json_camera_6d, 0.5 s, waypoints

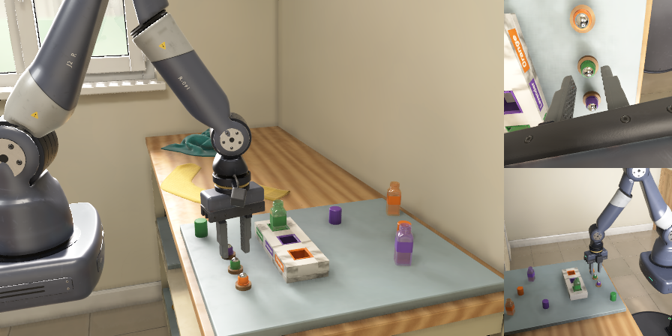R -33 153 922, 2 95 31, -89 16 -42, 34. Base. Camera 497, -2 -95 -31
{"arm": {"position": [-0.033, 0.153, 0.922], "rotation": [0.448, 0.267, -0.853, -0.894, 0.159, -0.419], "gripper": 0.034}, "base": [0.000, 0.000, 0.000]}

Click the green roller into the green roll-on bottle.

{"arm": {"position": [-0.033, 0.179, 0.930], "rotation": [0.448, 0.267, -0.853, -0.894, 0.160, -0.419], "gripper": 0.000}, "base": [0.000, 0.000, -0.001]}
